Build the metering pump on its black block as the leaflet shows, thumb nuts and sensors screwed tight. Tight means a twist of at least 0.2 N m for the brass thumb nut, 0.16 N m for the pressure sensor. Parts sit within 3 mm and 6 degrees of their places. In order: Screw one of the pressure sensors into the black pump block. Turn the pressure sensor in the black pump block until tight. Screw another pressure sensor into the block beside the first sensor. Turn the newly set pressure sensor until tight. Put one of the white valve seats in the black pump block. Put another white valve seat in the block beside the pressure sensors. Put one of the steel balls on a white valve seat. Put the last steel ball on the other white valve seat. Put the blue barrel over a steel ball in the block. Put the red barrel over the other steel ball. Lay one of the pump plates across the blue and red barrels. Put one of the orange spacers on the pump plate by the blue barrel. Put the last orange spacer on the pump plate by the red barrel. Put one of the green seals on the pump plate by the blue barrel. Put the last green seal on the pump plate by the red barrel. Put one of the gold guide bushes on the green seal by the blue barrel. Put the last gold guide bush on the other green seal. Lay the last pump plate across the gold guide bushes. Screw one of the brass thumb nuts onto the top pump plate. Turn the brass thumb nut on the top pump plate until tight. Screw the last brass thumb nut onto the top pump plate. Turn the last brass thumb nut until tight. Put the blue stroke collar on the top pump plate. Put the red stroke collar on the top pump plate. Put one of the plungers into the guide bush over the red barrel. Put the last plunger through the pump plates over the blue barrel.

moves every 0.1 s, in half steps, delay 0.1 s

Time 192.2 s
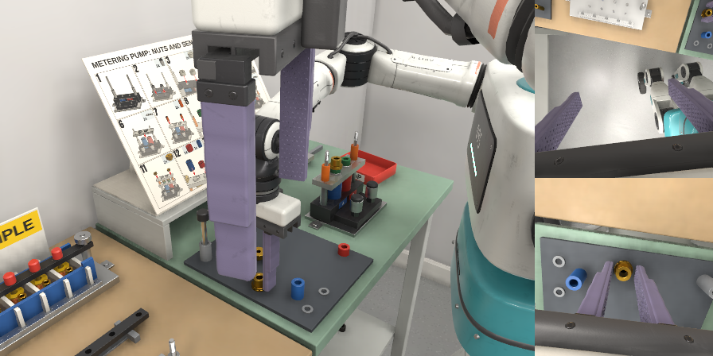C529 R497633404500600500420500560025e538553466 L500549325500600500530500595128e538517270

hold
hold
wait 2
R504484501
R513466504e508474511
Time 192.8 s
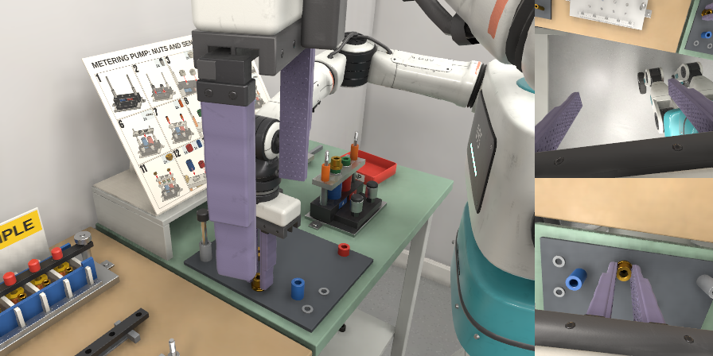C529 R497632404500600500420500560020e538552466 L500549325500600500530500595128e538517270

R527454513e514464522
R543448524
R562442535
R574442545
